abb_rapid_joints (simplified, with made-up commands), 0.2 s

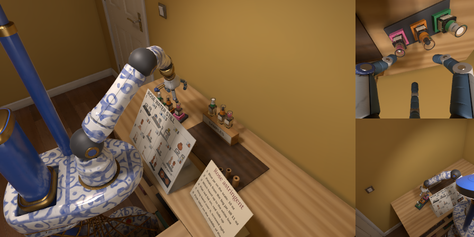R joints -17 46 39 92 -49 36 7, 500 410 168, 27 24 -93, 27 91 32, 85, tips 0 -51 146, 44 25 146, -44 25 147. Torso joints 571. Base. Camera 217 -645 978, 19 71 -68, 96 -29 -4
MoveAbsJ [-16.5,46.1,39.3,91.7,-49.1,36.3,6.5], v10, fine, tool0;
g_MoveTo 85.4;
Set_thumb [0.0,-50.8,146.5];
Set_index [43.9,25.3,146.2];
Set_middle [-43.8,25.5,146.5];
Set_torso [571.3];
Set_base [0.0,0.0,0.0];

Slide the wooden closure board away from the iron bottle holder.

MoveAbsJ [-17.6,45.2,35.5,90.6,-44.5,35.5,20.0], v80, fine, tool0;
g_MoveTo 85.5;
Set_thumb [0.0,-50.8,146.1];
Set_index [44.0,25.3,146.1];
Set_middle [-43.9,25.8,146.1];
